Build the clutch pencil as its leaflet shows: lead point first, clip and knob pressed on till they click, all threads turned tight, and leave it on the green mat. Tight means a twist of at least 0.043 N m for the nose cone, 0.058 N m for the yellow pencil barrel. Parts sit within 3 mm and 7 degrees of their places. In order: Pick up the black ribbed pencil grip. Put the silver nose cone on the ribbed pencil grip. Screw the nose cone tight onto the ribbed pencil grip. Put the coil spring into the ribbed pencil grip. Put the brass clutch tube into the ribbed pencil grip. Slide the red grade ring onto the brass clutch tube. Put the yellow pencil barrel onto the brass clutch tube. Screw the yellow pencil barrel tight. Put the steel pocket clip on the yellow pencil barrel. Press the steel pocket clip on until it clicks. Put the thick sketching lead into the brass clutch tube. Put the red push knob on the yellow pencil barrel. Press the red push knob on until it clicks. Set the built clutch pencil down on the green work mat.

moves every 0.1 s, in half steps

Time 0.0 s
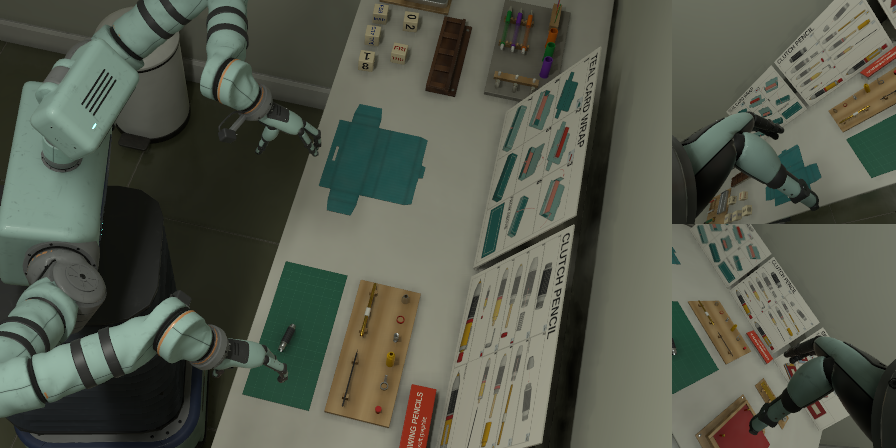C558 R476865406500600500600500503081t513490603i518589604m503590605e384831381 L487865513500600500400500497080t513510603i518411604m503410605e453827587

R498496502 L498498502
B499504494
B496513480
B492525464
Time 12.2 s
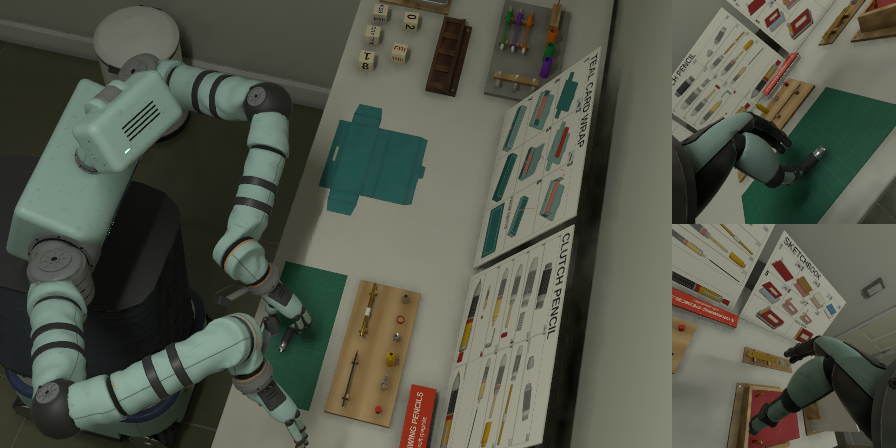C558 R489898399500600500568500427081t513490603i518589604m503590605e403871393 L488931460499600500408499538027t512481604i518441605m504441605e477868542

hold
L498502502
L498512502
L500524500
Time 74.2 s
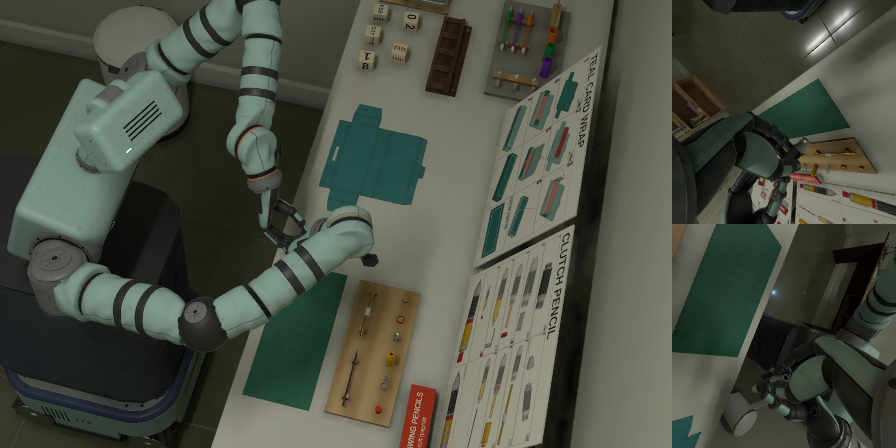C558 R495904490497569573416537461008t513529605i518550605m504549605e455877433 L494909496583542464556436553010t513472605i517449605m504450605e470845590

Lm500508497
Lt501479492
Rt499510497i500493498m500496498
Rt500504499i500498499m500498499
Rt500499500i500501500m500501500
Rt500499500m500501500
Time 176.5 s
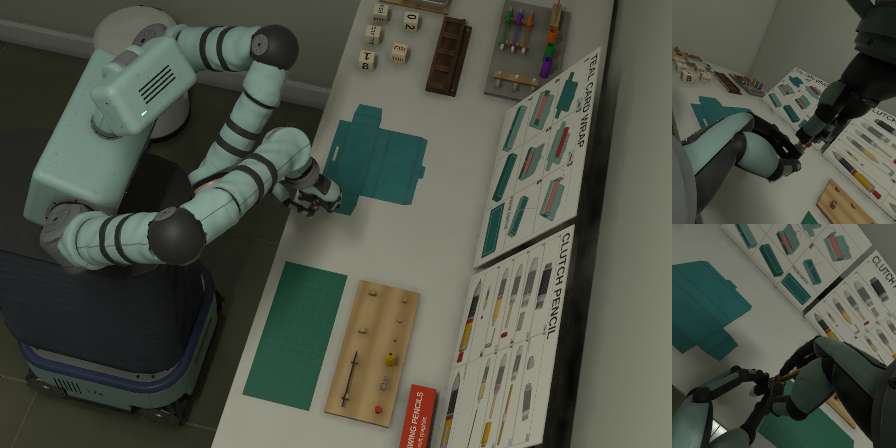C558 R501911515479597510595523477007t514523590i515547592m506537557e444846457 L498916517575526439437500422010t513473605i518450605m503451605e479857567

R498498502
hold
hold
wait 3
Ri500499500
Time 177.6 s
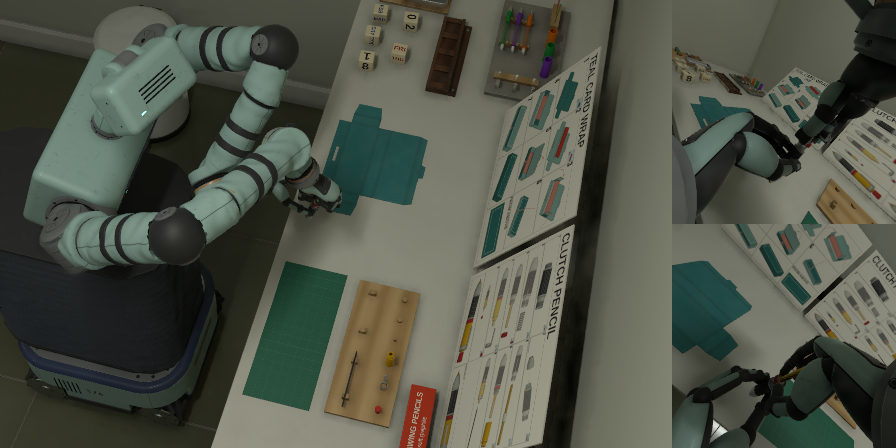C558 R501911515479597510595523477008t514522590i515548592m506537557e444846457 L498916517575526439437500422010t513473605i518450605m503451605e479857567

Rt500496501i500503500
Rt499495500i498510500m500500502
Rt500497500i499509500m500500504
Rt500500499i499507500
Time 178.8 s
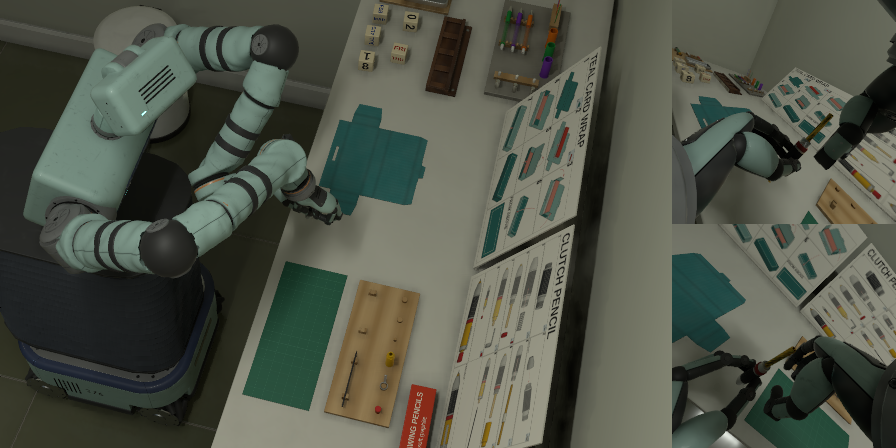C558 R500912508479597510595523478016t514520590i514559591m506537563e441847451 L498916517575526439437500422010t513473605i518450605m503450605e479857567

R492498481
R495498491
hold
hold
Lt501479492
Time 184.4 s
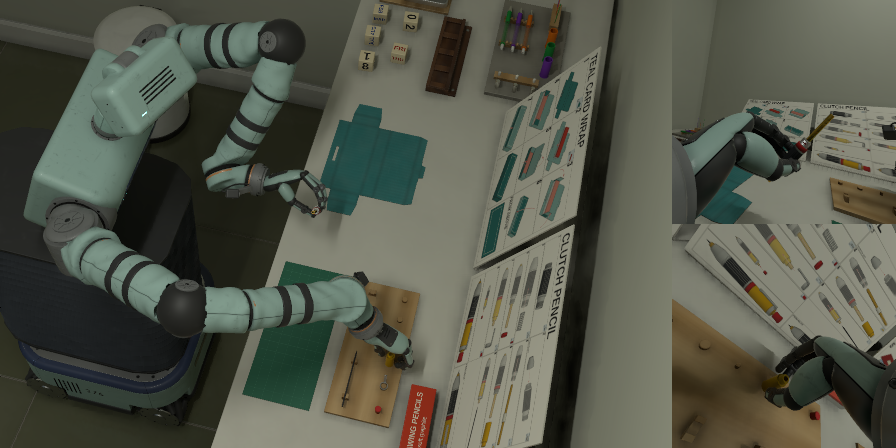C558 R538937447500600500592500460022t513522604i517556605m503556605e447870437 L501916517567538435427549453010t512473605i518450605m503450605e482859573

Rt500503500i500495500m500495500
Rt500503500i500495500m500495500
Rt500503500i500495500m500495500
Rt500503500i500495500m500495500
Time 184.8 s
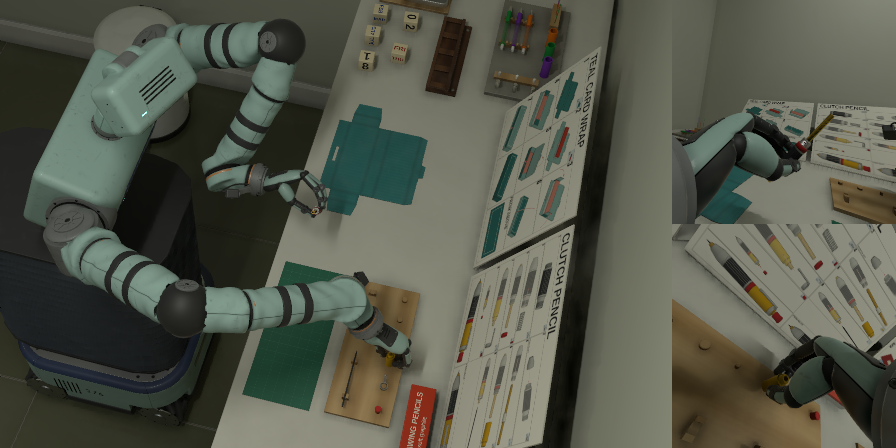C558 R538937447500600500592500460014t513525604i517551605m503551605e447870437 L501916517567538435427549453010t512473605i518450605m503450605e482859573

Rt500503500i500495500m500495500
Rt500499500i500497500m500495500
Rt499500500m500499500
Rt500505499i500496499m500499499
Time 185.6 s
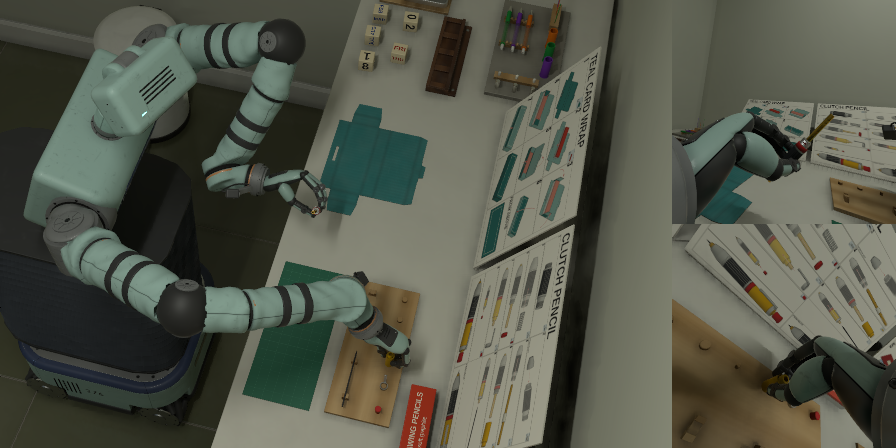C558 R538937447500600500592500460009t513526605i518548606m503548606e447870437 L501916517567538435427549453010t512473605i518450605m503450605e482859573

Rt500506498i499495498
hold
R498494502
R498488502
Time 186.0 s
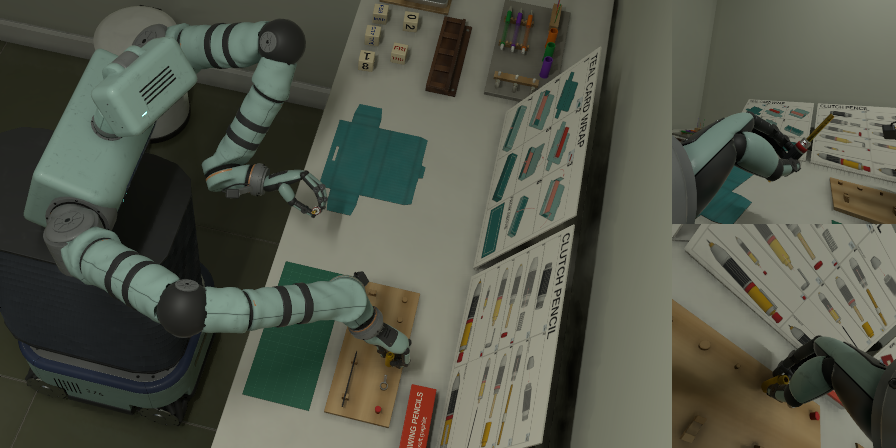C558 R538936447500600500592500460009t513526604i518548606m503547605e447870437 L501916517567538435427549453010t512473605i518450605m503450605e482859573

R498478504
R498468504
R493456507502500498500
R484446516506496499500
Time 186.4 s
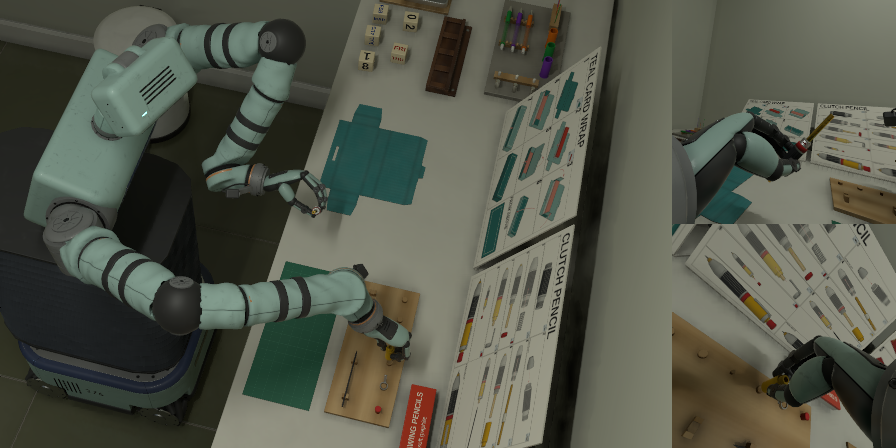C558 R537929448501600501592500460009t513526604i518548606m503547605e445867437 L501916517567538435427549453010t512473605i518450605m503450605e482859573

R470440533514490498500
R451440555523484497500
R437438569529480493500t501508498i500495498
R433436577533478492500t501509498i500494498e448486466
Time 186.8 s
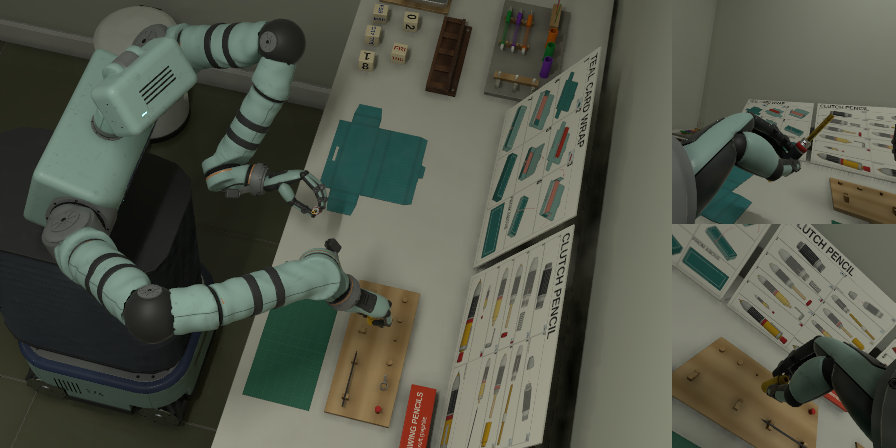C558 R526916461504598519596502472009t513526604i518547605m503547605e435862430 L501916517567538435427549453010t512473605i518450605m503450605e482859573

R430436580533476490500
R430436582533476490500
R430434582534478488500
R430436580532478486500
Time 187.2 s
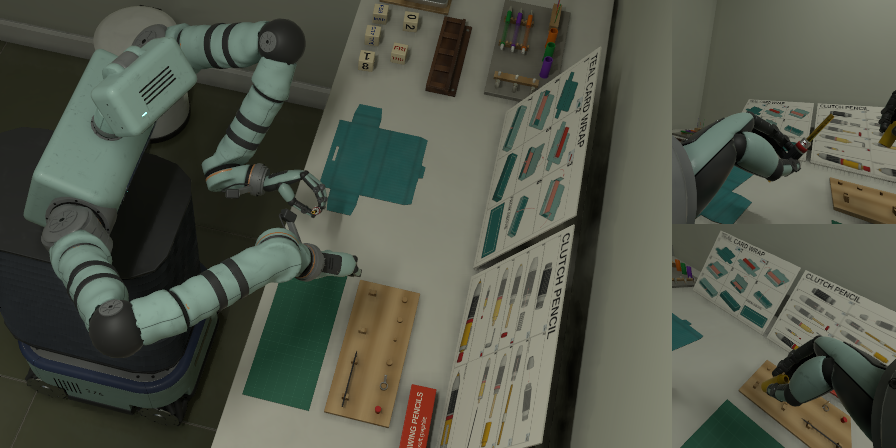C558 R511902479508590543599497489009t513526605i518548606m503547605e423861423 L501916517567538435427549453010t512473605i518450605m503450605e482859573

R435440577528480487500
R441448574525482489500
R454464567519486492500
R467482559e503486508
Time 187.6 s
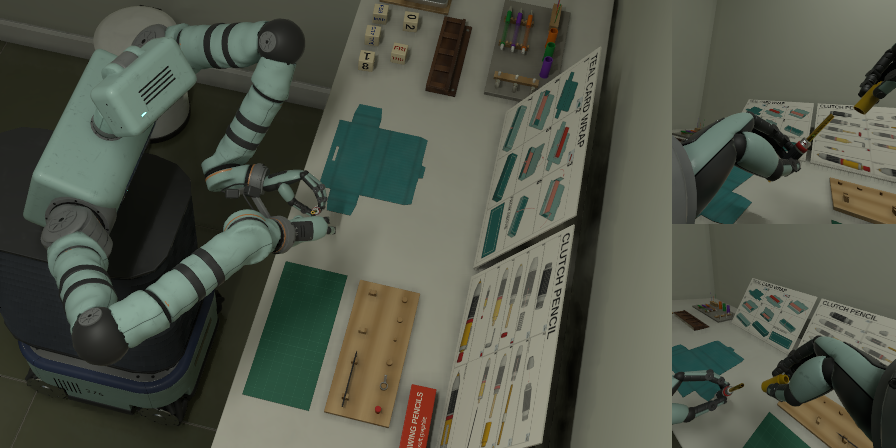C558 R500893494509582557599490499009t513526605i518548606m503547605e417861420 L501916517567538435427549453010t512473605i518450605m503450605e482859573

R478496546504498498500
R490504531
R496506516
R499502506
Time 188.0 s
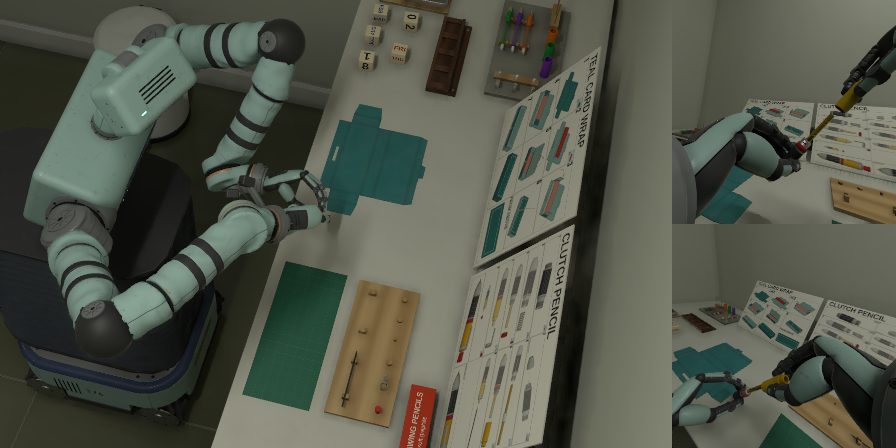C558 R498894499509581558599489499009t513526605i518548606m503547605e418859421 L501916517567538435427549453010t512473605i518450605m503450605e482859573

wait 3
R498498504
hold
Lt503479492
hold
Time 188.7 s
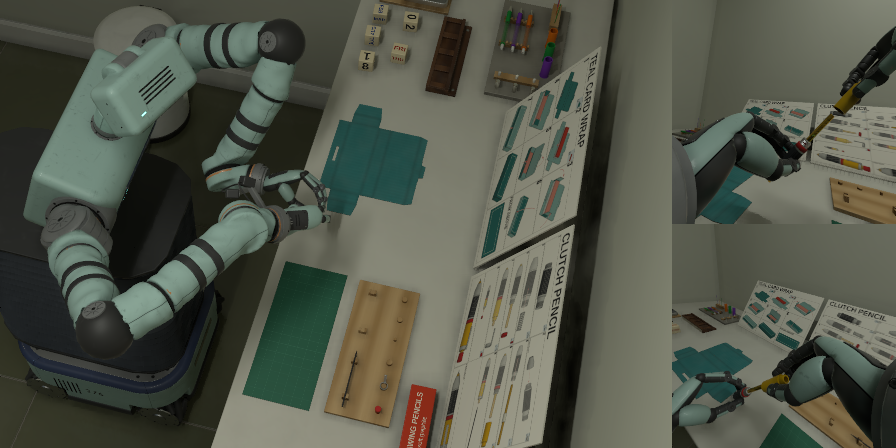C558 R498894499509581558599489499009t513526605i518548606m503547605e418859421 L501916517567538435427549453010t512473605i518450605m503450605e482859573

hold
R499500506
R503504510500502498500
R502510514
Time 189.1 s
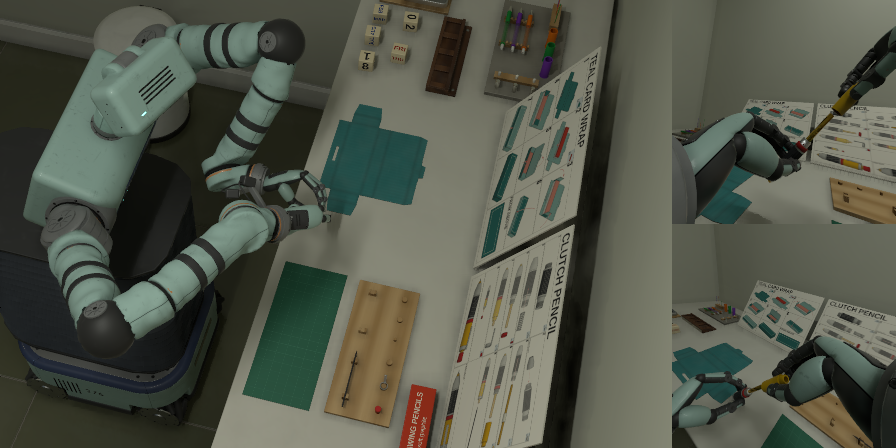C558 R499895500510581558599489499009t513526605i518548606m503547605e419859422 L501916517567538435427549453010t513473605i518450605m503451605e482859573

R502518518
R502522520t502509497m501497498
R502520518
R500514516
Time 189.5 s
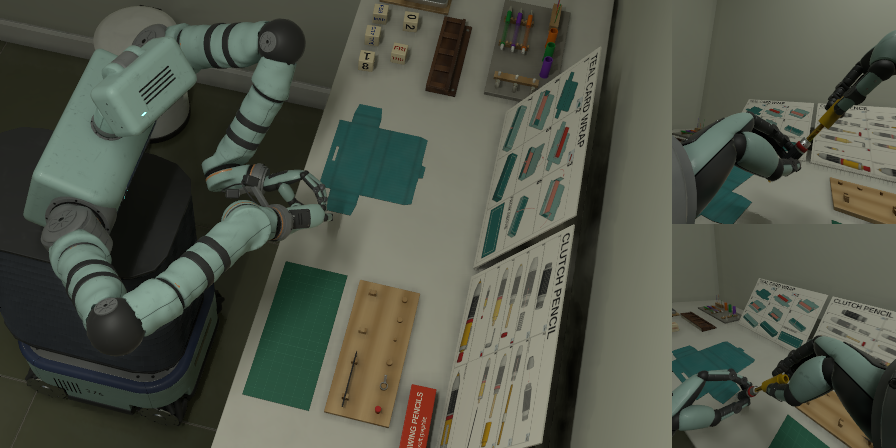C558 R500899503510581558599489498009t514526604i518548606m503547605e423860423 L501916517567538435427549453010t513473605i518450605m503450605e482859573

R499508512500500498500
R497504506
hold
hold
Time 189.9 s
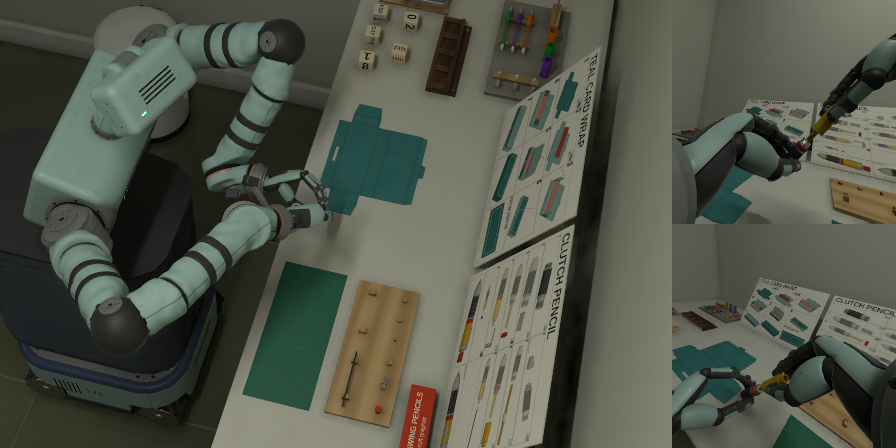C558 R500901505511581558599488498009t514526604i518548606m504547605e424860423 L501916517567538435427549453010t513473605i518450605m503450605e482859573

hold
hold
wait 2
R502500504504500500500
R504502504508498501500
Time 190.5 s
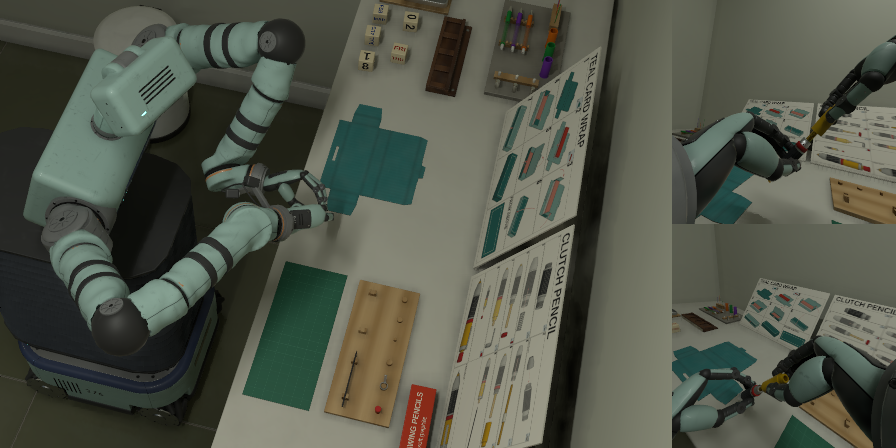C558 R500902505510579560599488498009t514526604i518548606m504547605e424861423 L501916517567538435427549453010t513473605i518450605m504451605e482859573

R501506506t499509498i499493498
R499510510
R499510512
R500508514
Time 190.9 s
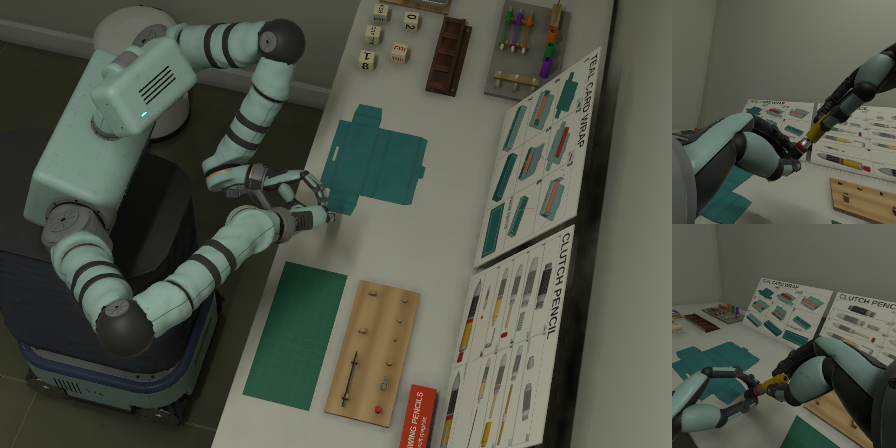C558 R500904507510579561599489499009t513526605i518547606m504547605e426862423 L501916517567538435427549453010t513473605i518450605m504451605e482859573

R501508512
R499506508
R497502506
hold
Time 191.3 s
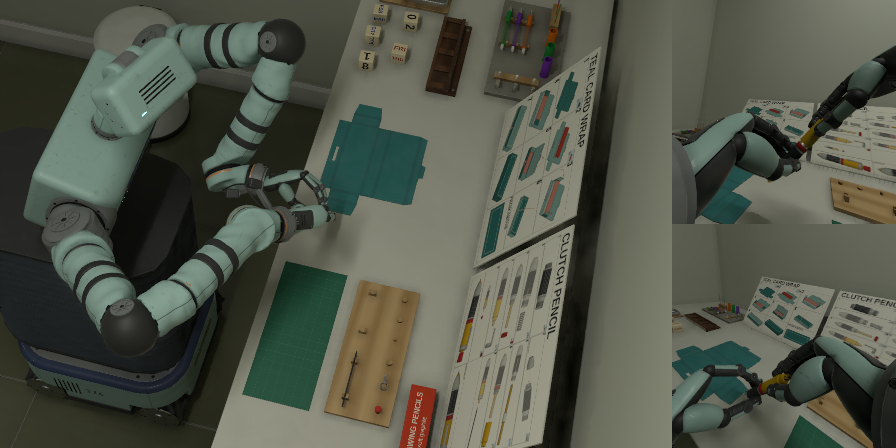C558 R501906508510579561599489499009t513526605i518547606m504547605e427862424 L501916517567538436427549453010t513473605i518450605m503450605e482859573

hold
hold
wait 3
R500498502501512510500t501509497m500498499 Lt501479492
R500498502501528522500
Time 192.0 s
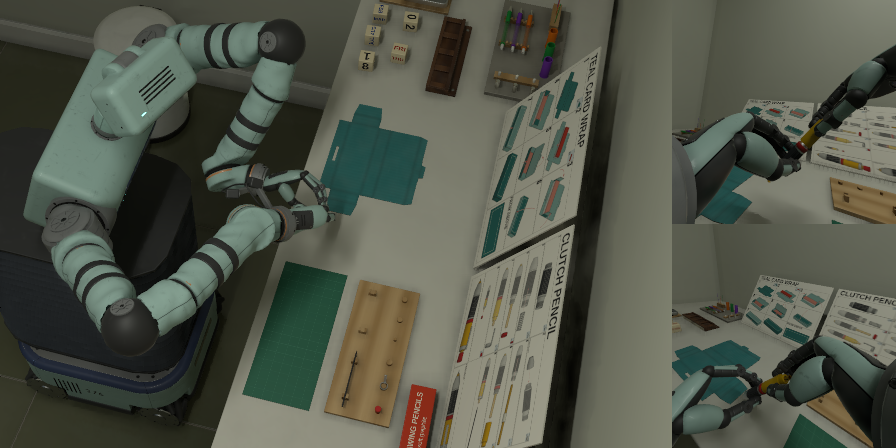C558 R501906508509579561600492495009t513526605i518547606m504548605e428862425 L501916517567538436427549453010t513473605i518450605m503450605e482859573

R500498504504550537500e522470533
R500498504506568551500
R500498504507578559500
R500498502507584561500
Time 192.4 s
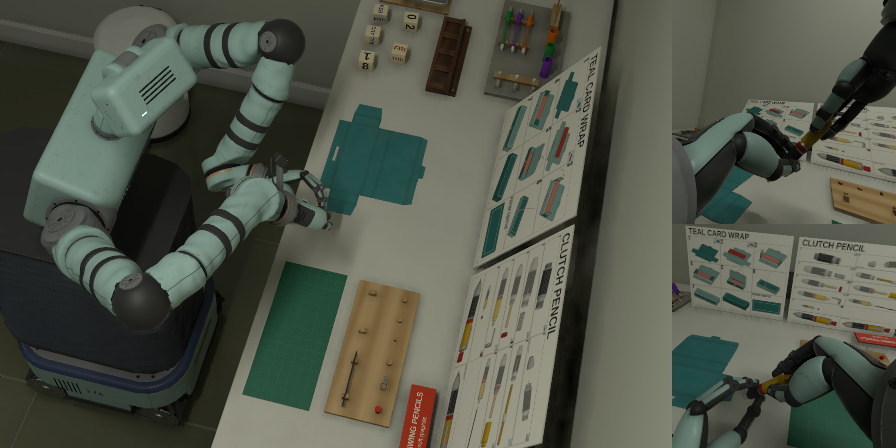C558 R501906508509579560583527452009t513526604i518547606m504548605e433854433 L501916517567538436427549453010t512473605i518450605m503450605e482859573

R498498502505584563500e542464573
R498498502507584563500
R498498504507584563500
R498498502507584563500
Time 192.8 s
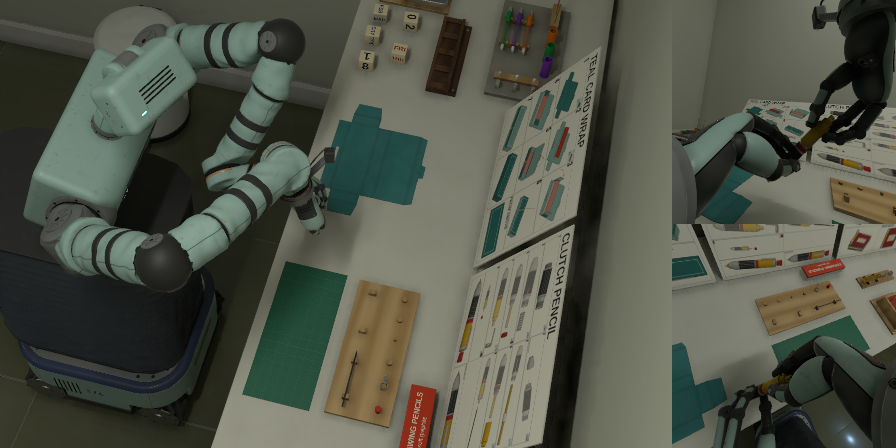C558 R501906507509580559519557420009t513526604i518547606m504548605e441849448 L501916517567538436427549453010t512473605i518450605m503450605e482859573

R498498502507584563500t503509498
R498498502507584561500
R498498502507582561500
R498498502509582563500
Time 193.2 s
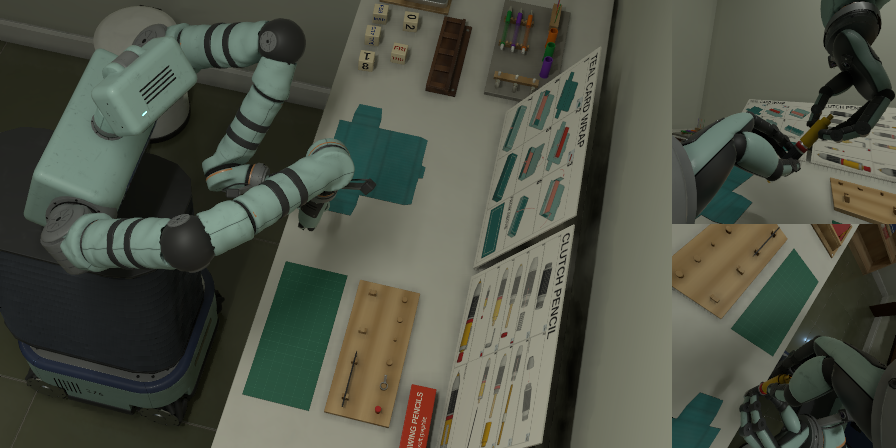C558 R501906507507581558443551435009t513527604i518547606m504548605e449852458 L501916517567538436427549453010t512473605i518450605m503450605e482859573

R498498502509584563500
R496500502509584561500
R496500502509584561500e523544491
R496498500509584563500
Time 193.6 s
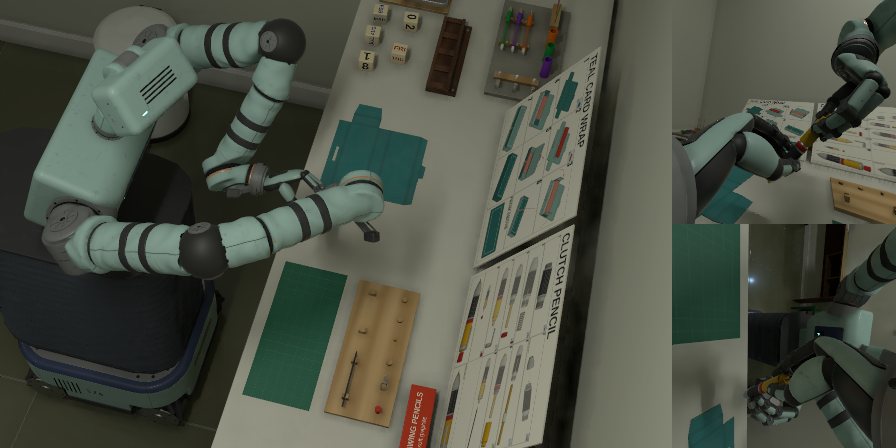C558 R501906508506581558402514490009t514527604i518547606m504548605e455861458 L501916517567538436427549453010t512473605i518450605m503450605e482859573

R496498500509584563500
R496498500509584561500e491528453 Le504504502
R496498502509584561500
R496498502511584562500
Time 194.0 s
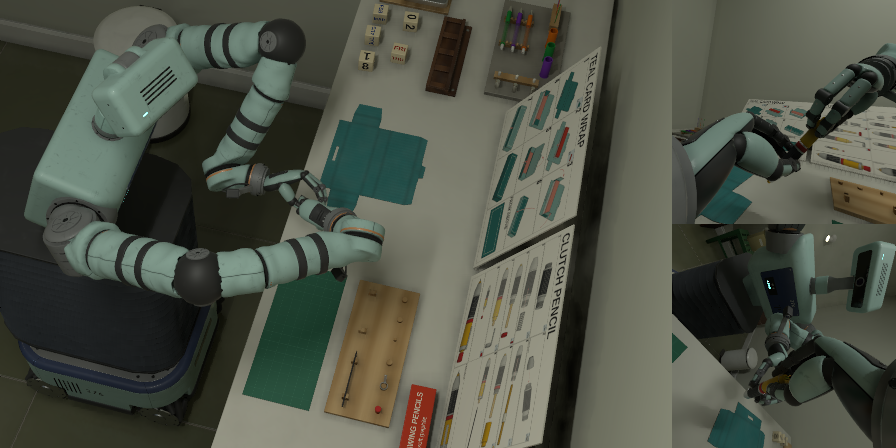C558 R500906508505581559414474543009t514527604i518547606m504548605e452865447 L501916517566538435427549453010t512473605i518450605m503450605e482859573

R498498502511584562500e458496445
R498498502509584563500
R498498502509586563500
R498498502509586561500e446474463
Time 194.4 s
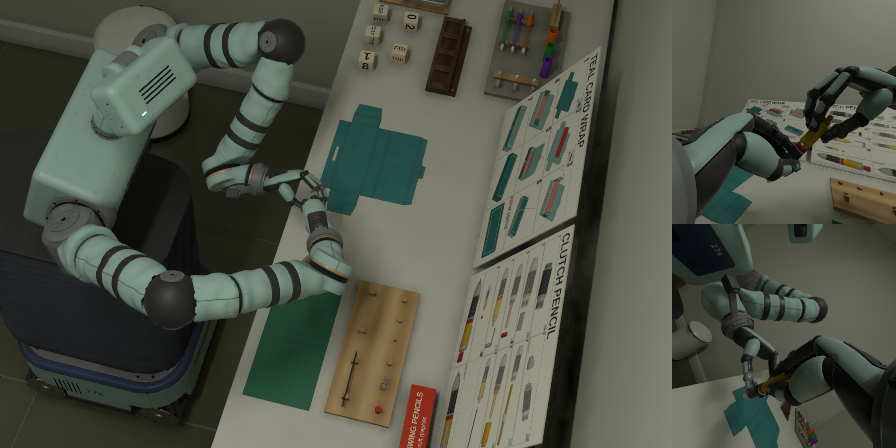C558 R500906508505579561486440579009t514527604i518547606m504548605e441862435 L501916517567538435427549453010t512473605i518450605m503450605e481859573

R500496502509582559500
R500496502508576555500
R498498502505558541500
R498500502503536527500
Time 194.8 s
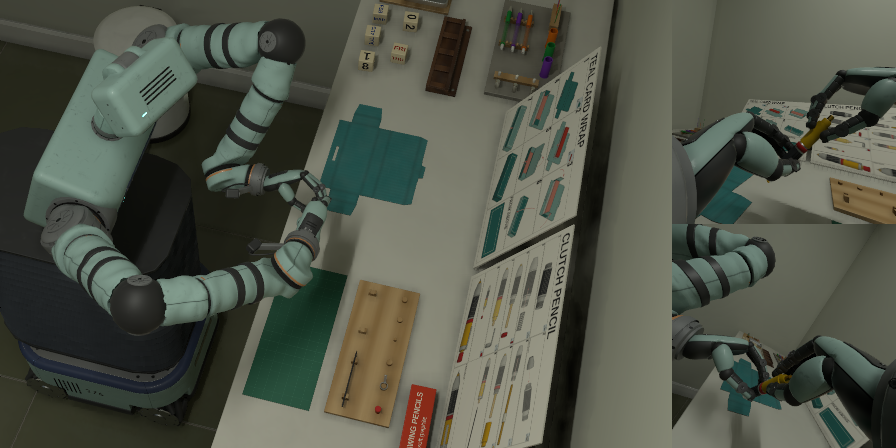C558 R500906508507578562551444565009t514527604i518547606m504548605e430856430 L501916517567538435427549453010t512473605i518450605m503450605e482859573

R498498502501518512500
Rt500508498i499495498m500497500
Rt500507498
hold
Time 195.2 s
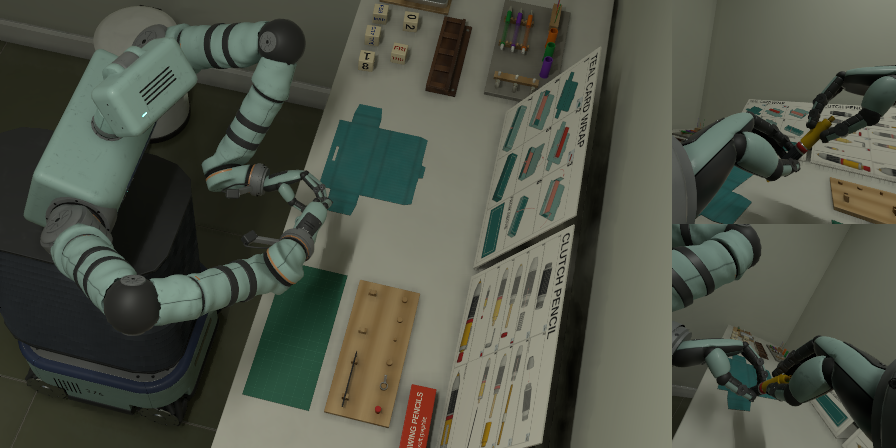C558 R500906508508578562560447560009t514526604i518547606m504548606e429855430 L501916517567538435427549453010t512473605i518450605m503450605e482859573

Rt500505499i500497499m500498499
Rt500502500i500499500m500499500
Rt500499500i500501500m500501500 Lt503479492
Ri500501500m500502500
Rt500498500i500502500m500503500
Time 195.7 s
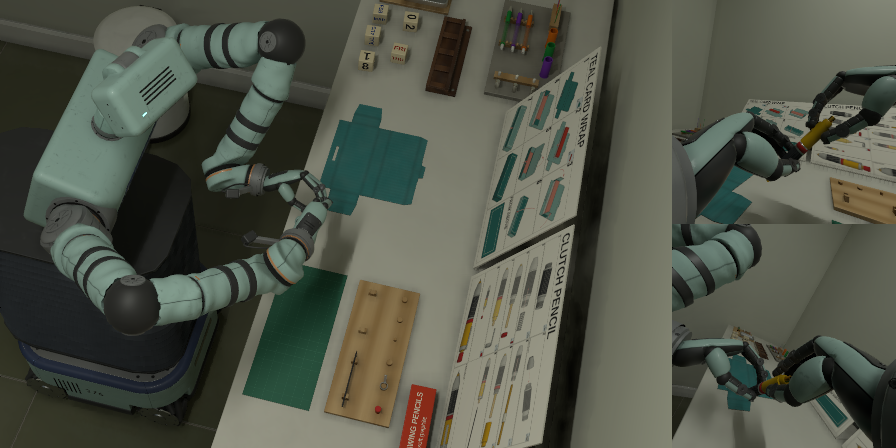C558 R500906508508578562559447560012t514525605i518549606m503549606e429855430 L501916517567538435427549453010t512473605i518450605m503450605e482859573

Rt500498500i500502500m500503500
Rt500495500i500507500m500507500
Rt500492500i500513499m500510500
Rt500494499i500510499m500509499
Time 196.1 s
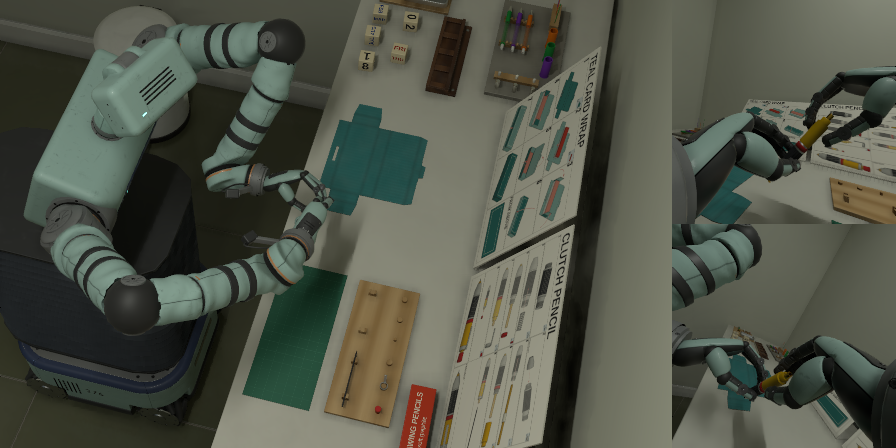C558 R500906508508578562559447560022t513520605i518555606m503556606e429855430 L501916517567538435427549453010t513473605i518450605m503450605e482859573

Rt499498500
hold
hold
R500496502500498500500
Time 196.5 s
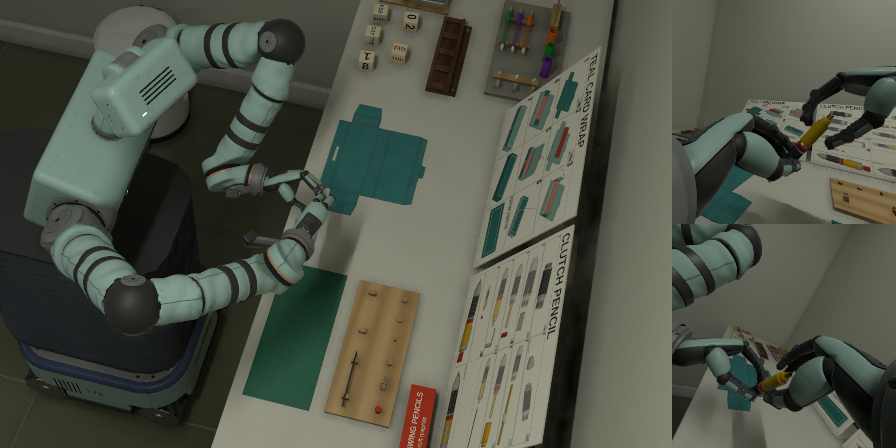C558 R500906508508578562559447560030t513518605i518561605m503561605e429855430 L501916517567538435427549453010t513473605i518450605m503450605e482859573

R498496502499488492500
R498498502496472479500
R500498502495450461500
R500496502494428447500
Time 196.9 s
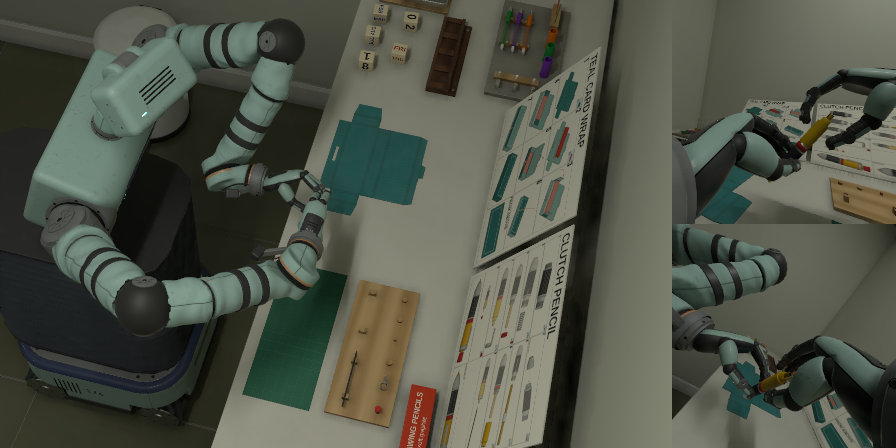C558 R500906508507578562526439575030t513518605i518561605m503561605e433857431 L501916517567538436427549453010t513473605i518450605m503450605e482859573

R498498502491416439500
R498500502492410435500
R498498502492408433500
R498498502490408432500e567524566 Le504504502
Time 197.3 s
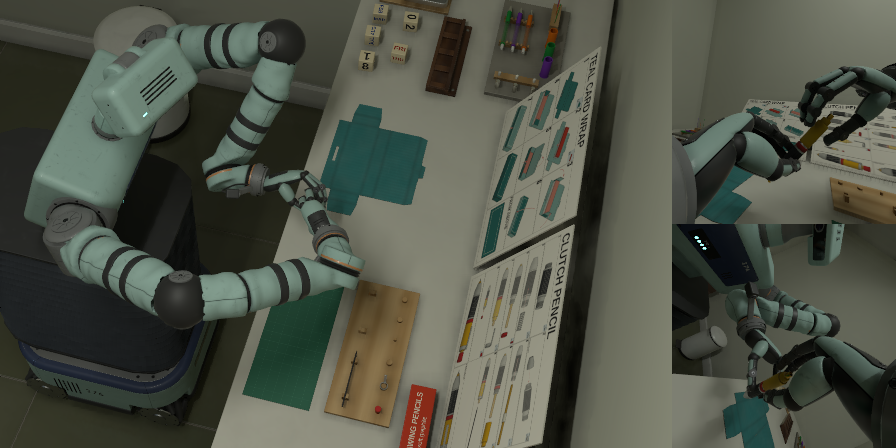C558 R500906507505579561445451568030t513518605i518561605m503561605e446865439 L501916517567538436427549453010t513473605i518450605m503450605e481859573

R498498502490408434500
R498496504490408434500
R500498504492408433500e535490575
R500498504492406433500
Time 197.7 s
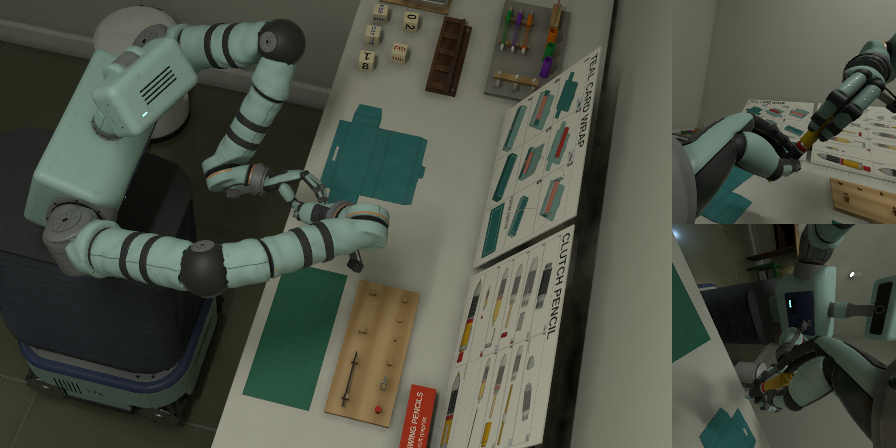C558 R501907507504580559401496512030t513518605i518561605m503561605e455865453 L501916517567538436427549453010t513473605i518450605m503450605e481859573

R497496506490406432500
R496494504490408432500
R496494502490408430500
R498496502490408430500
